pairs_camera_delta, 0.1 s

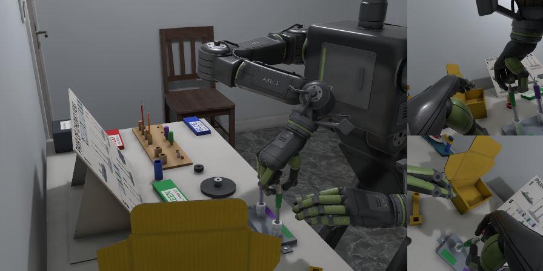R 164 127 910, 1 92 40, -87 21 -46, 9, tips 18 30 106, 18 64 108, 6 44 74, -10 41 65, -22 39 59. L 224 160 828, -72 44 54, 70 47 54, 96, tips 15 12 123, 21 -106 124, 4 -106 125, -13 -107 122, -28 -104 102. Base. Camera 600, -1 -92 -40

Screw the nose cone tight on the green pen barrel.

R: position x=-1 y=+0 z=+0 rotation rx=-0.1 ry=-16.0 rz=-7.0 grip=-1 thumb thumb_x=+0 thumb_y=+0 thumb_z=+0 index index_x=+0 index_y=+0 index_z=+0 middle middle_x=+0 middle_y=+0 middle_z=-1 ring ring_x=+0 ring_y=+0 ring_z=+0 little little_x=+1 little_y=+0 little_z=+0 | L: position x=+0 y=+0 z=+0 | base forward=+0 left=+0 turn_left=+0.0
